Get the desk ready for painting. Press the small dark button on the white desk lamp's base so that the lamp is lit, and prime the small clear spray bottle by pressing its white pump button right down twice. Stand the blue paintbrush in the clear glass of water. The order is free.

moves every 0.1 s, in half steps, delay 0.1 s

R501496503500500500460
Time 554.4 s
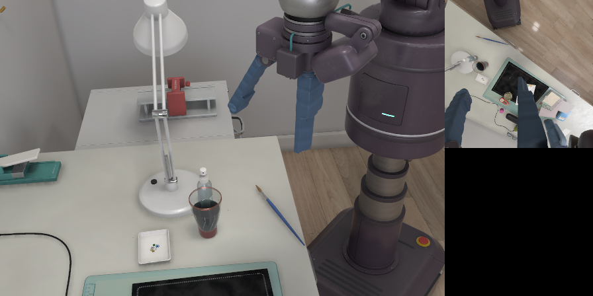C537 R528625412501600501575500434116e554542462

R493504512499506502460
R479518530497514505460
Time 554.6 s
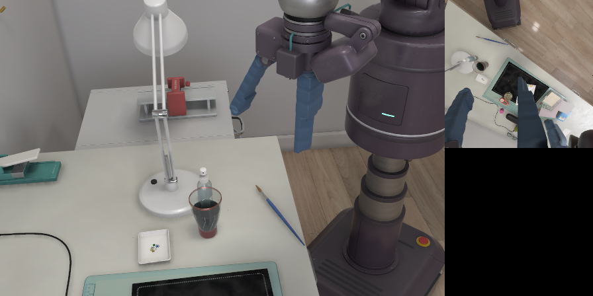C537 R527626412500600501575500434104e554542462

R466530550495522509460
R452542565494530510460e507484541
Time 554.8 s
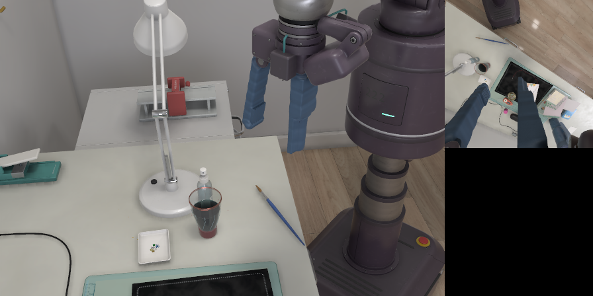C537 R524628415498600499571501429065e555540464

R444550576495536513460e510490540
R437558584494536515471e512496536
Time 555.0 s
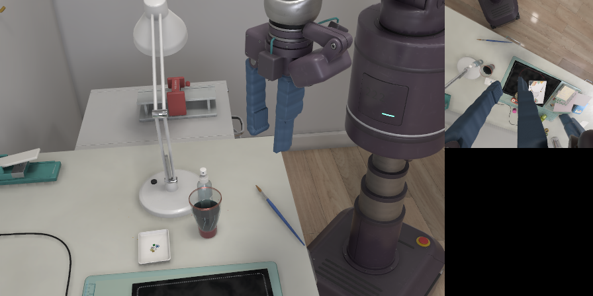C537 R519634423494600498561502421034e556537469

R442554584491532516500
R441558591493530517500
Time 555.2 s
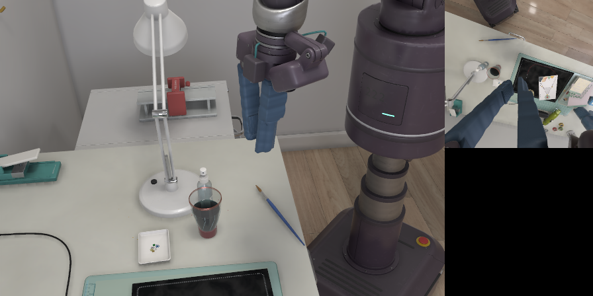C537 R512641432489599497551503414014e557537473

R442558592493528517500
R442560592494524519500
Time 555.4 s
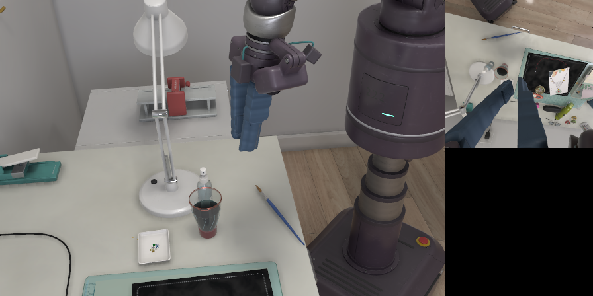C537 R504649444482598495538502408014e556537479

R443560590494522519500
R443558590494522519500
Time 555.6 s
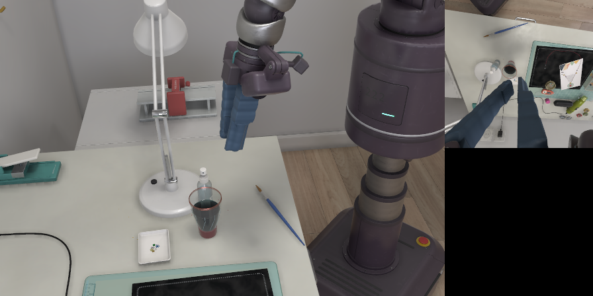C537 R499654451477597494533502406014e555538480

R441560593491522520500
R443560590491520520500
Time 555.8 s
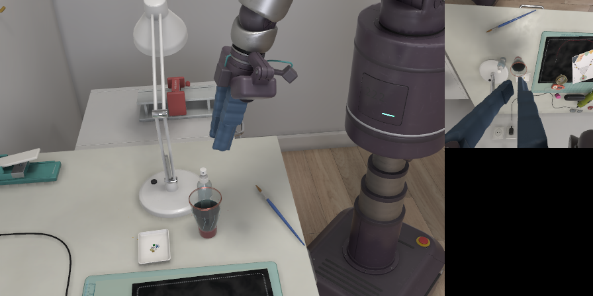C537 R491663463469595493523500403014e551543486

R447562587492518518500
R452564570494516515500
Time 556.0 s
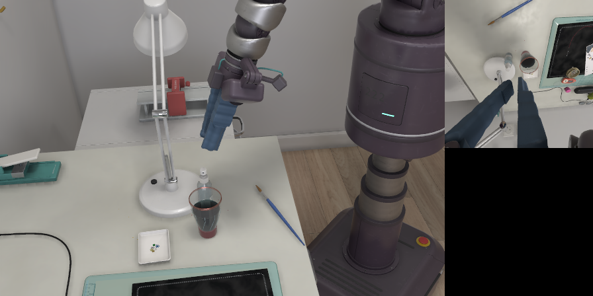C537 R485670473463593492516498401014e546547490

R464562549496512511500
R478548527
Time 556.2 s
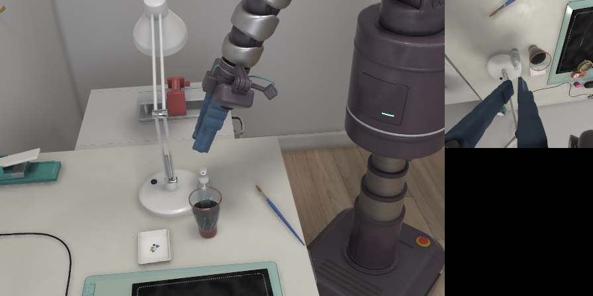C537 R481676478460591492512497401014e543550492

R491528509500502504500
R499510502
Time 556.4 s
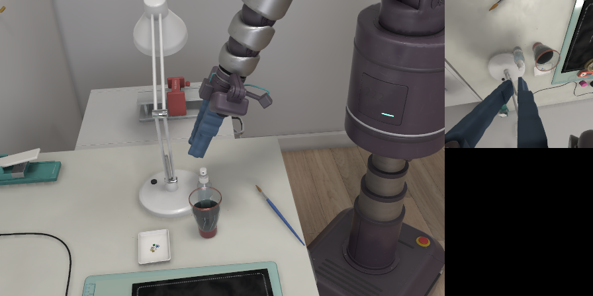C537 R479680480459591492511496401014e539555492

R502502501
hold
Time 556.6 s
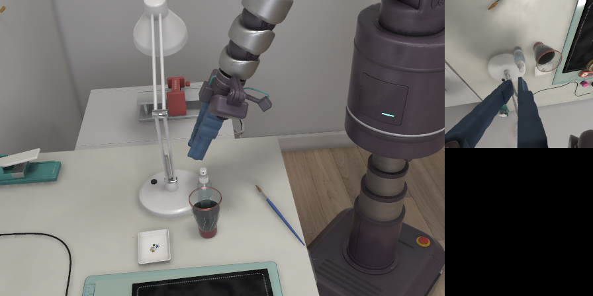C537 R479681480458590492511496401014e539557492

hold
hold
hold
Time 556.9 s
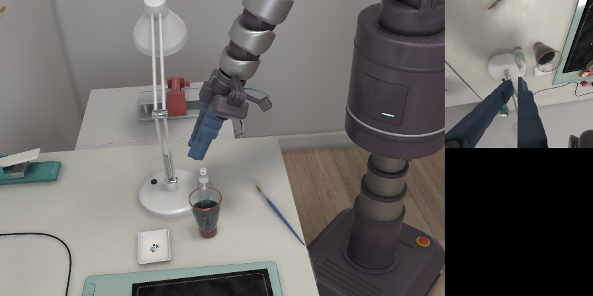C537 R479681480458590492511497401014e539557492

R504494500
hold
hold
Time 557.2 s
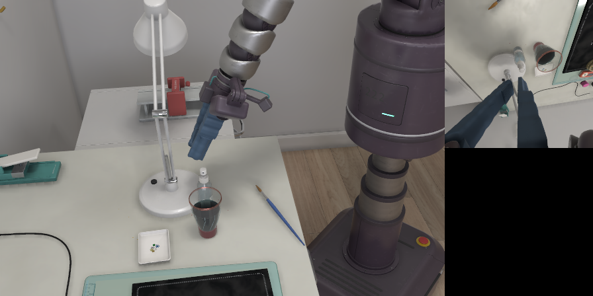C537 R479681480458590492511497401014e539557492

hold
R505502498
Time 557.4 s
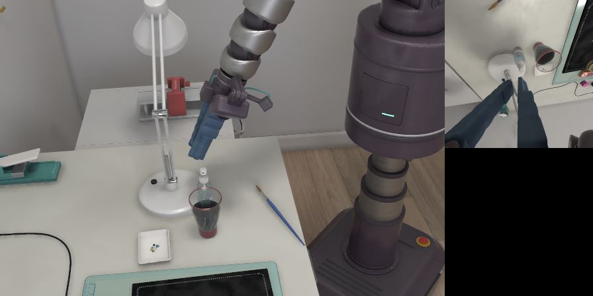C537 R479681480458590492511497401014e540557492

R508506493
R509508491
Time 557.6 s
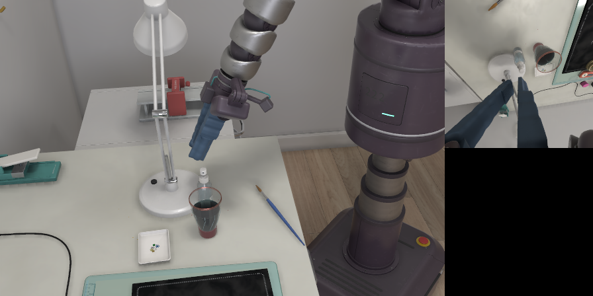C537 R480682479458590492511497401014e540557491

R508508493
R505510496
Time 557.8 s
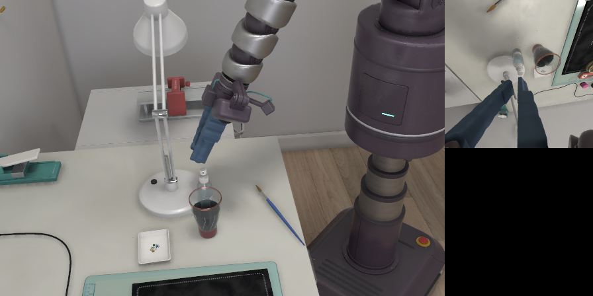C537 R480683478458590493511497401014e540558490

R503512499
R502514501
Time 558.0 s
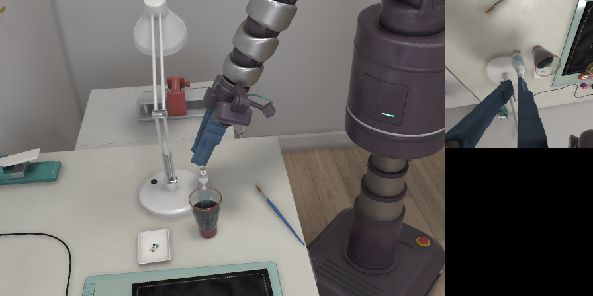C537 R481685478458590493511497401014e540560489

R502512501
R502510501
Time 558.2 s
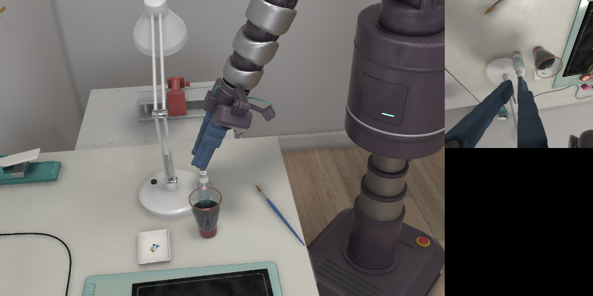C537 R481687478458590493511497401014e540561489

R502510501
R502514501
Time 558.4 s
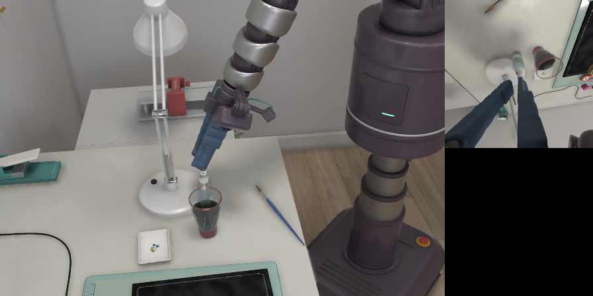C537 R481687478458590492511496401014e539562489

R502514501
hold
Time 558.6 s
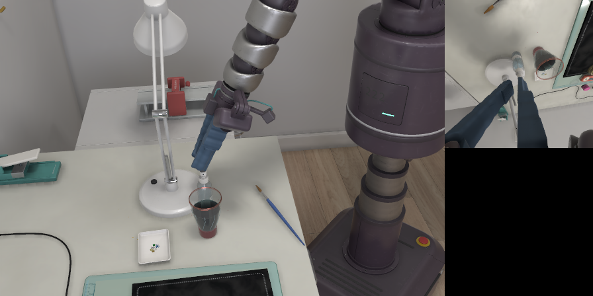C537 R481688478458590492511496401014e539563489

hold
hold
R502516501
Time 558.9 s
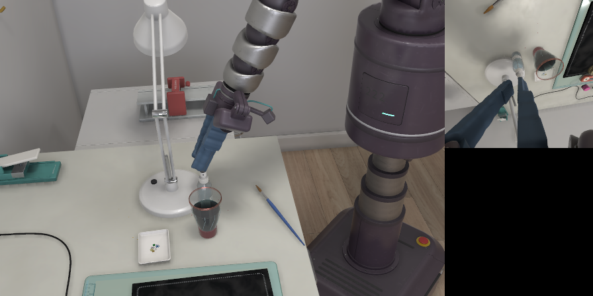C537 R480688478458590492511496401014e539563489

R502520501
R503518504
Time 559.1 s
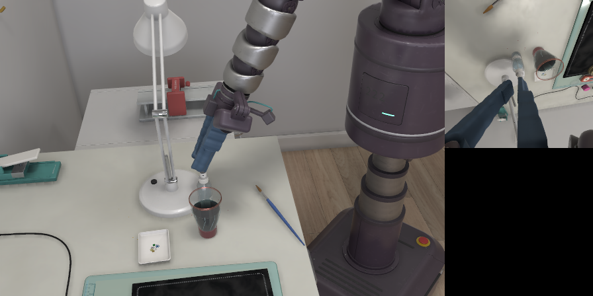C537 R481688477458590492511496401014e538563488

hold
hold
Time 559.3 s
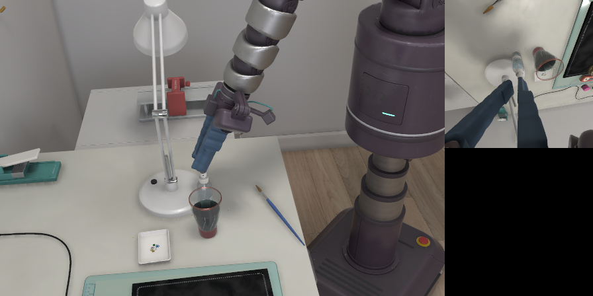C537 R481688478458590492511496401014e538563489

R503506504
R503494504
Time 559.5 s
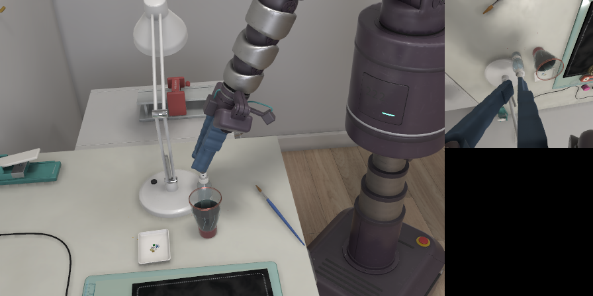C537 R481688478458590492511496401014e538563489

R502484501
R502480501
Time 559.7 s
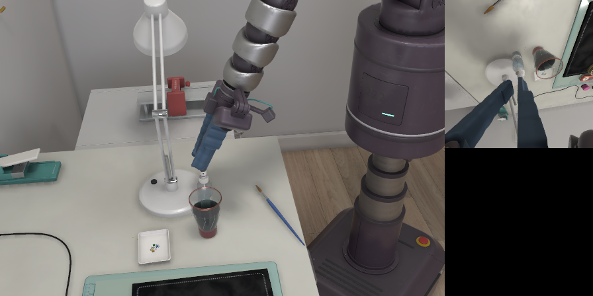C537 R481687478458591492511496401014e539562489

R502482501
hold
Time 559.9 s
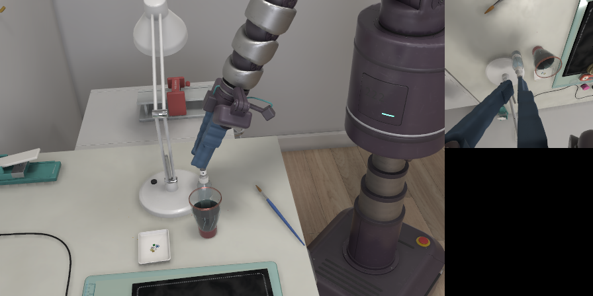C537 R480685478458590492511497401014e539561489

R502504501
R502516501
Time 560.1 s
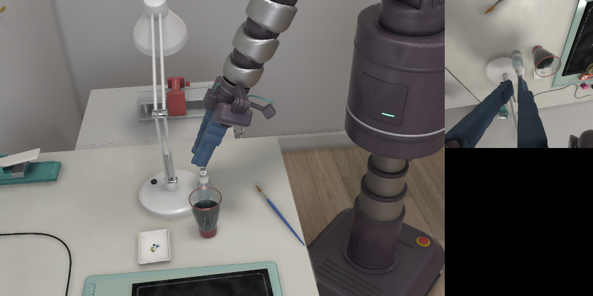C537 R481685478458590492511497401014e540560489

R502520501
R502516501
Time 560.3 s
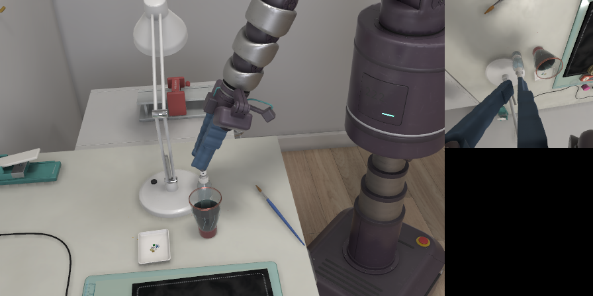C537 R481687478458590492511497401014e539562489

R502520501
R501520503
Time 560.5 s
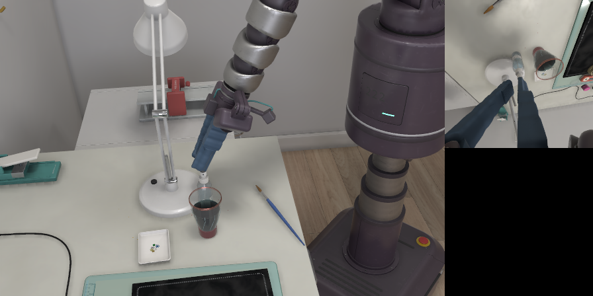C537 R481688478458590492511496401014e539563488

R503518504
hold
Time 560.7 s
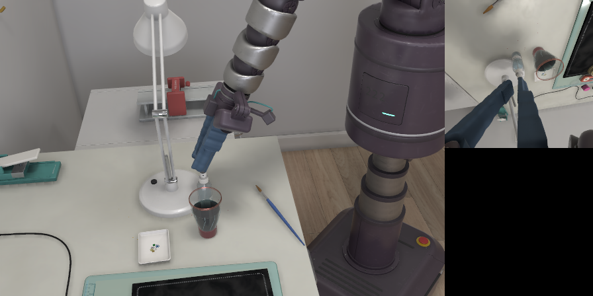C537 R481688478458590492511496401014e539563488

hold
R501490510501498503500
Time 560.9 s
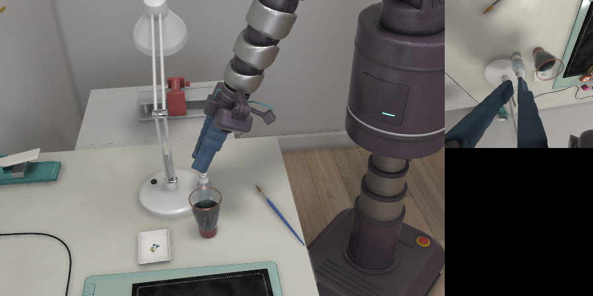C537 R481688478458590492511496401014e538563489

R501466523502496505500
R492462564504488518500
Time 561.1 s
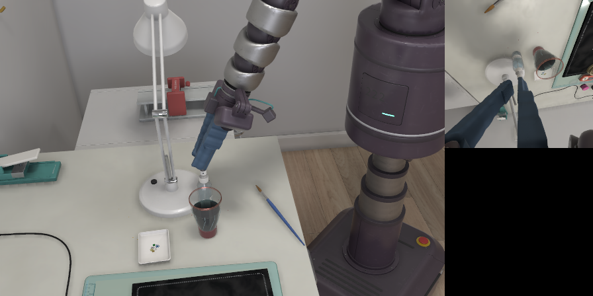C537 R481685480456590491513497401014e539560491

R477472599504476530500e484492583
R459502603503462531500
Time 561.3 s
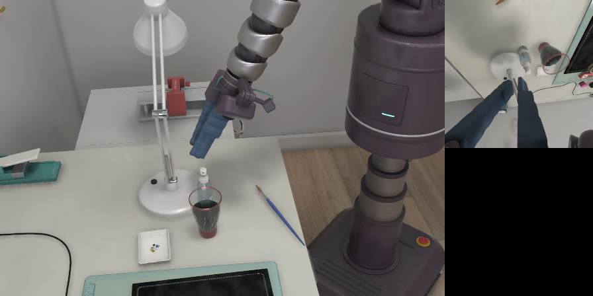C537 R479683487451586489519499402014e539559494

R433530584500454530500
R417548550493450528500
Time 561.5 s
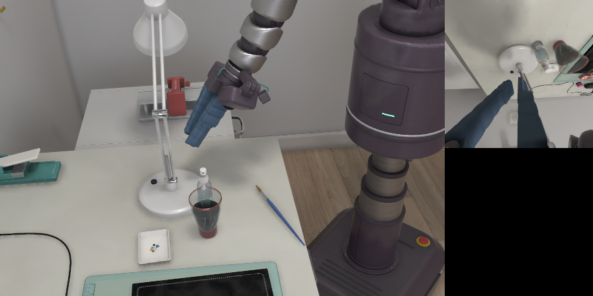C537 R471686499443579479538503407014e528565515

R412554522484448528500
R417554497479454525500
